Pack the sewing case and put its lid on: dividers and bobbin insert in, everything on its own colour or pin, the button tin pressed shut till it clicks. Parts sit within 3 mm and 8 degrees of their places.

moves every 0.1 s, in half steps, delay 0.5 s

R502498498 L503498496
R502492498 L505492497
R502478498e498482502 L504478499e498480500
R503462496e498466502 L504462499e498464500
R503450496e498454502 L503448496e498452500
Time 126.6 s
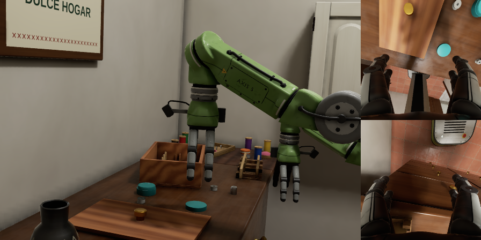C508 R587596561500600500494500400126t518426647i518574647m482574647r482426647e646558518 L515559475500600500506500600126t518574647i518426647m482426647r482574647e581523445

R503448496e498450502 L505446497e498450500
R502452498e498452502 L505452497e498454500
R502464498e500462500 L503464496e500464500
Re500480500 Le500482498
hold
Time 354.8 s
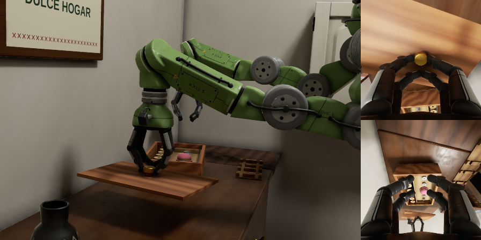C508 R508549618497594466600500491026t519479647i518521647m482521646r482479647e576504600 L487563489500600500403500525021t519518647i518481647m482495642r482507643e561523477

L525484603500540500500
L527484603502540500500
L527484605502540500500
L527484605502540500500
L525484605502540502500
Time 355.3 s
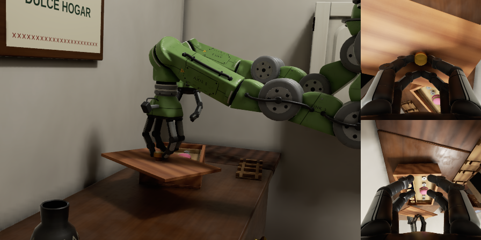C508 R508549618497594466600500491026t519479647i518521647m482521646r482479647e576504600 L493560518500600500421500561021t519518647i518481647m482495643r482507643e562519488

L525484603502540502500
L525484601502540500500
L523486588502540500500
L519490576502536500500
L514502557502526502500
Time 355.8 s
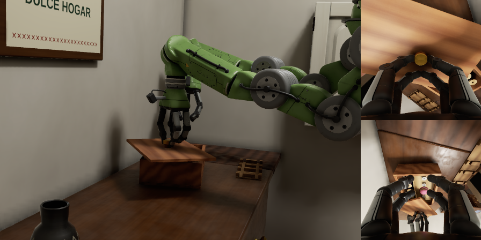C508 R508549618497594466600500491026t519479647i518521647m482521646r482479647e576504600 L499557546501600499447501585021t519518647i518481647m482495643r482507643e560514501

L510512540504514503500
L509526522
L505532509
L504524501
hold
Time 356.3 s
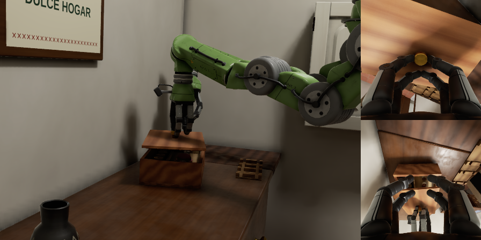C508 R508549618497594466600500491026t519479647i518521647m482521646r482479647e576504600 L504555570501600499479501598021t519518647i518481647m482495643r482507643e559507516

hold
L503496496
L503498496500502500500
L501500494500504500500
L501504494500506502500
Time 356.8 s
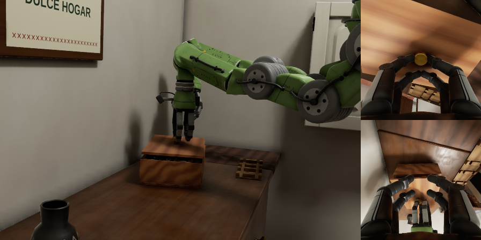C508 R508549618497594466600500491026t519479647i518521647m482521646r482479647e576504600 L505561575500600500482500598021t519518647i518481647m482495643r482507643e559510520

L501506494
L503508496
L503508496
L503508496
L503504496
hold
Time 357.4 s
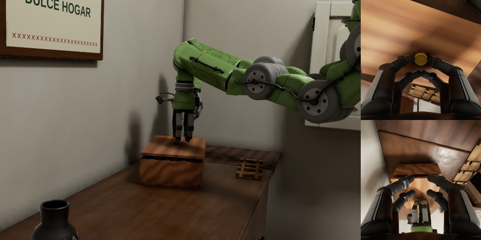C508 R508549618497594466600500491026t519479647i518521647m482521646r482479647e576504600 L505562575500600500485500599021t519518647i518481647m482495643r482507643e559511519

hold
L503498494
hold
L505498495
hold
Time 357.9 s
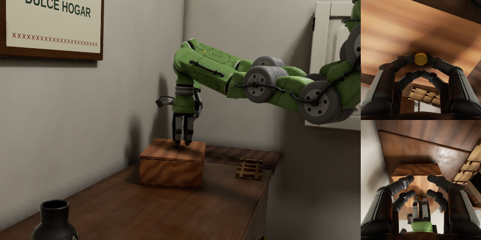C508 R508549618497594466600500491026t519479647i518521647m482521646r482479647e576504600 L505565575500600500485500599021t519518647i518481647m482495643r482507643e559513519

L507498497
L505498497
hold
hold
L503500496t500491497i500513495m500504498r500496498
Lt500499500i500502500m500501500r500499500
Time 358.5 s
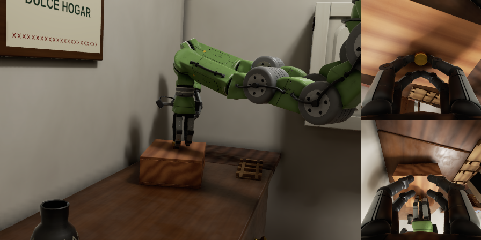C508 R508549618497594466600500491026t519479647i518521647m482521646r482479647e576504600 L505565574500600500485500599021t519518647i518481647m482495643r482507643e559513519

Lt500501500i500499500m500499500r500501500
Lt500502500i500499500m500498500r500501500
Lt500502500i500498500m500498500r500502500
L503500496t500502500i500498500m500497500r500503500
Lt500506499i500494499m500488501r500511501
Lm500485502r500514502
Li500497499m500486503r500513503
Lt500501500m500491502
L503492494m500495501r500504501
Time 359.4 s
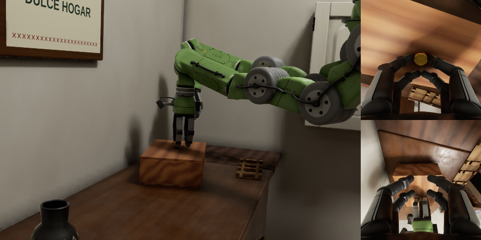C508 R508549618497594466600500491026t519479647i518521647m482521646r482479647e576504600 L505565574499600500485500599027t519521647i518478648m482493643r482509643e559513519

L501474492m500497501r500502501
L501458482
L498448461r500501500
L495450439500500498500t500504500i500496500m500495500r500505500
L490454418t500510500i500490500m500490500r500511500
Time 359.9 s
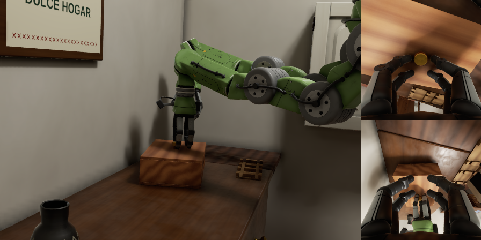C508 R508549618497594466600500491026t519479647i518521647m482521646r482479647e576504600 L505565574499600500485500599037t519527647i518473647m482477646r482523646e559513519

L488460403t500515500i500485500m500485500r500516500
L487462397t500513500i500487500m500486500r500514500e502494448
L489462401m500491500e501494452
Re496502501 L490466407r500504500e501486456
L490470420e499484464
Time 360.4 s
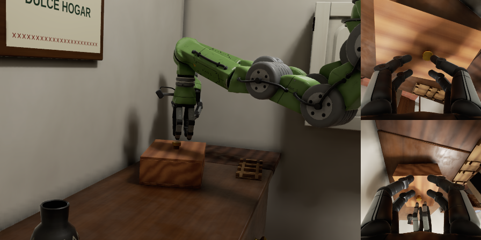C508 R508549618497594466600500491026t519479647i518521647m482521646r482479647e576504600 L505556568499600501485499599038t519527647i518473647m482474647r482526647e560509515

Re496504501 L493478436e498490473
L496484459
L499492480
hold
hold
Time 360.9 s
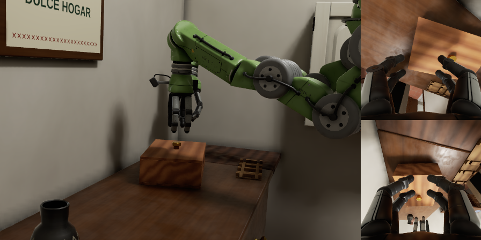C508 R508549618497594466600500491026t519479647i518521647m482521646r482479647e576504600 L501546545499600501485498599069t519543647i518458647m482458647r482543647e562507501

hold
hold
hold
hold
hold
